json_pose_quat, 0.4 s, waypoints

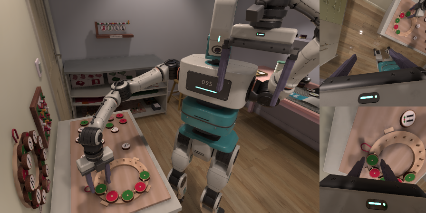R 607 -224 59, 0 0 -100, -97 24 0, 61. L 395 195 536, 0 0 -100, 0 -100 0, 128. Base. Camera 905 262 745, -72 -49 -49, -57 82 4
{"right": {"position": [0.607, -0.224, 0.059], "rotation": [0.000, 0.615, -0.789, -0.002], "gripper": 0.061}, "left": {"position": [0.395, 0.195, 0.536], "rotation": [0.001, 1.000, 0.001, 0.000], "gripper": 0.128}, "base": [0.000, 0.000, 0.000]}

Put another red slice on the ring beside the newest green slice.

{"right": {"position": [0.552, -0.262, 0.084]}}
